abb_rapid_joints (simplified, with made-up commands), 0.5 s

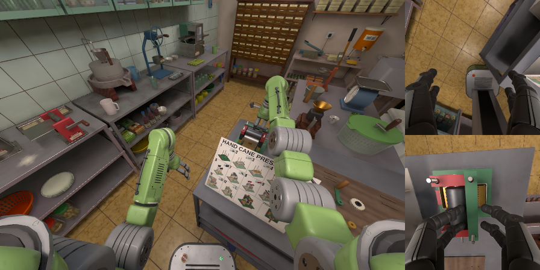R joints 12 60 26 18 46 -128 67, 696 -323 161, 2 1 -100, 84 -54 1, 30, tips 18 -22 145, 18 24 147, -18 23 146, -18 -23 146. L joints -8 -37 96 55 117 151 -145, 435 148 88, 0 0 -100, 0 -100 0, 126, tips 18 74 147, 18 -74 147, -18 -74 147, -18 74 147. Torso joints 672. Base. Camera 115 0 699, 69 1 -72, 1 -100 0
T_ROB_R: MoveAbsJ [11.8,60.1,25.8,17.7,46.4,-128.2,67.0], v10, fine, tool0;
T_ROB_R: g_MoveTo 29.7;
T_ROB_R: Set_thumb [18.5,-22.1,145.4];
T_ROB_R: Set_index [18.4,23.7,146.7];
T_ROB_R: Set_middle [-18.4,23.1,146.3];
T_ROB_R: Set_ring [-18.4,-22.6,145.5];
T_ROB_L: MoveAbsJ [-7.9,-37.0,96.5,54.6,117.3,151.1,-144.8], v10, fine, tool0;
T_ROB_L: g_MoveTo 126.1;
T_ROB_L: Set_thumb [18.4,74.0,146.6];
T_ROB_L: Set_index [18.4,-74.1,146.5];
T_ROB_L: Set_middle [-18.4,-74.1,146.5];
T_ROB_L: Set_ring [-18.4,74.1,146.5];
Set_torso [671.8];
Set_base [0.0,0.0,0.0];

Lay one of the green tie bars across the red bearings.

T_ROB_R: MoveAbsJ [11.7,61.6,28.2,15.2,48.0,-130.8,68.6], v50, fine, tool0;
T_ROB_R: g_MoveTo 0.0;
T_ROB_R: Set_thumb [18.5,-9.2,141.5];
T_ROB_R: Set_index [18.4,0.7,138.0];
T_ROB_R: Set_middle [-18.4,0.8,138.6];
T_ROB_R: Set_ring [-18.4,-3.2,139.0];
T_ROB_L: MoveAbsJ [-7.9,-37.1,96.5,54.6,117.2,151.1,-144.9], v10, fine, tool0;
Set_base [-0.1,0.0,0.0];
